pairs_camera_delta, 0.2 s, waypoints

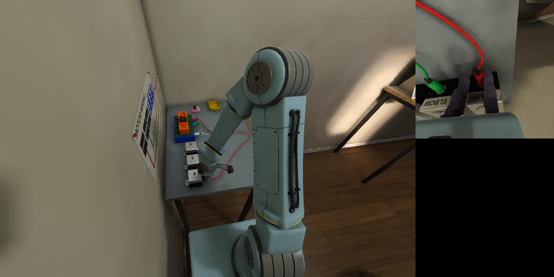R -8 175 697, -13 70 70, 16 71 -68, 26. Base. Camera 658, 0 -70 -72

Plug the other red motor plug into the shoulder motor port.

position x=+5 y=-19 z=-21 | base forward=+0 left=+0 turn_left=+0.0
